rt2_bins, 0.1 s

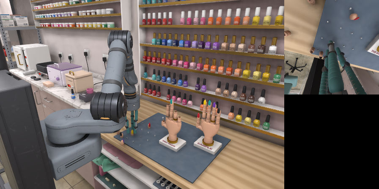R 448 88 43, 0 -1 -100, 92 -40 0, 31. Base. Camera -187 -622 620, 67 65 -36, 69 -72 -2

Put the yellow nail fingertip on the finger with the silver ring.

0 128 128 126 128 128 128 193 128 128 128
